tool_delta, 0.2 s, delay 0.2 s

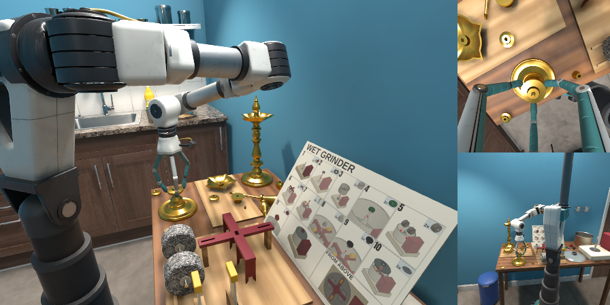R -212 423 782, 0 100 0, -65 0 -76, 56, tips 0 -35 199, 29 17 199, -30 17 199. Base. Camera 509, -2 35 94, 100 5 0

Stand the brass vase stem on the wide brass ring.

R500500500500500500513t500494500i507504500m495503500 B500500500
